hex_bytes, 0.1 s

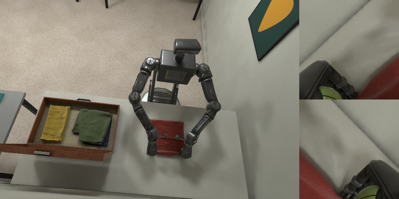R 175 1484 256, -1 100 0, 10 0 -99, 0, tips 15 38 125, 21 51 126, 2 48 125, -12 46 122, -28 49 109. L 406 1484 242, -1 100 0, 18 0 98, 0, tips 16 -36 125, 21 -51 126, 4 -48 124, -12 -47 122, -28 -49 109. Base. Camera 1516, 9 90 44, 99 -10 0

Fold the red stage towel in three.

8027DB7AA800800800FFF8008008008008008008008008008008008008008008008008267A8800800800FFF800800800800800800800800800800800800800800800800800800
